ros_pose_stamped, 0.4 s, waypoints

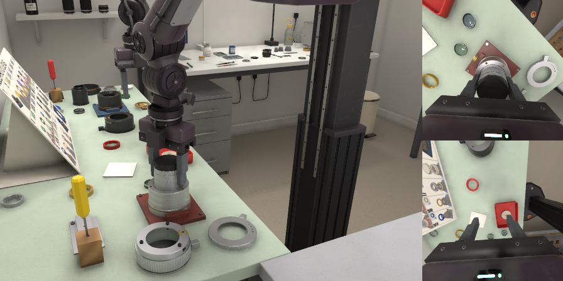R 386 -199 182, 1 0 -100, -100 1 -1, 62. L 406 101 86, 0 0 -100, -55 83 0, 59. Base. Camera 611 774 471, -38 -84 -40, -91 41 1
right_pose: {position: {x: 0.3861, y: -0.1994, z: 0.1815}, orientation: {x: -0.704, y: 0.710, z: -0.002, w: 0.001}}
right_gripper: {position: 0.0622}
left_pose: {position: {x: 0.4061, y: 0.1012, z: 0.0861}, orientation: {x: -0.288, y: 0.958, z: -0.002, w: 0.000}}
left_gripper: {position: 0.0594}
base: {forward: 0.0000, left: 0.0000, turn_left: 0.000}

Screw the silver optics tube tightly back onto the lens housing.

right_pose: {position: {x: 0.3863, y: -0.1994, z: 0.1814}, orientation: {x: -0.704, y: 0.710, z: -0.003, w: 0.001}}
left_pose: {position: {x: 0.4064, y: 0.1012, z: 0.0868}, orientation: {x: -0.342, y: 0.940, z: -0.001, w: 0.000}}
left_gripper: {position: 0.0683}
base: {forward: -0.0001, left: -0.0002, turn_left: 0.000}
